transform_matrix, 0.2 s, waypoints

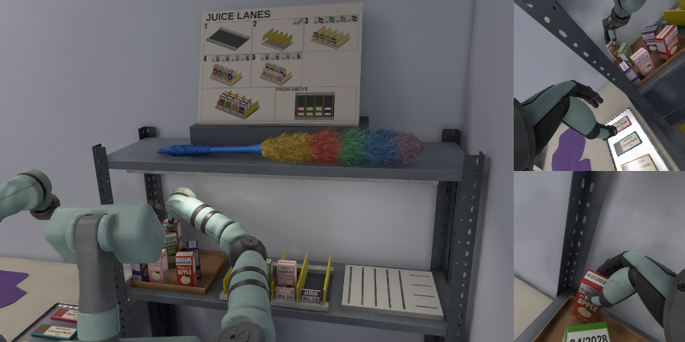R 778 19 103, 28 44 -85, 96 -21 21, 29, tips 12 18 104, 18 60 105, 3 59 105. L 492 209 187, 0 0 -100, -99 13 0, 48, tips 12 -9 104, 17 -70 105, 4 -70 105. Base. Camera -478 -273 648, 96 1 -29, -1 -100 -4
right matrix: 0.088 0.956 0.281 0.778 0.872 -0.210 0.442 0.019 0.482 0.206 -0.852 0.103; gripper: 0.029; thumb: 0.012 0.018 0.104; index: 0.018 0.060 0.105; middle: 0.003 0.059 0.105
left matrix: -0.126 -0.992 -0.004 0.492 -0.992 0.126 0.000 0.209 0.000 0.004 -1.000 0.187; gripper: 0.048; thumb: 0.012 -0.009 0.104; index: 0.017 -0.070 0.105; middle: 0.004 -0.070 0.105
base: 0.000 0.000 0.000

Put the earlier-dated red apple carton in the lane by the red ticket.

right matrix: 0.095 0.956 0.278 0.728 0.875 -0.214 0.434 -0.051 0.474 0.202 -0.857 0.133; gripper: 0.015; thumb: 0.014 0.039 0.099; index: 0.017 0.046 0.102; middle: 0.003 0.052 0.103
left matrix: -0.135 -0.991 0.002 0.492 -0.991 0.135 0.001 0.209 -0.001 -0.001 -1.000 0.187
